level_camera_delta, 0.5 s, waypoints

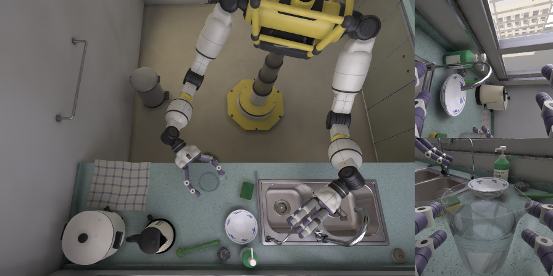R -7 1305 143, 64 23 -74, -76 0 -65, 148, tips 30 -87 235, 29 87 235, -29 87 235, -29 -87 235. L 401 1151 -77, -74 22 -63, -28 -96 -1, 202, tips 29 117 235, 29 -117 235, -29 -117 235, -29 117 235. Camera 1389, -1 96 29, 100 1 0

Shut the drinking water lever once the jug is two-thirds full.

R465481541500500500534t500483499i500516500m500516500r500484500 L500500500t500500500i500500500m500500500r500500500
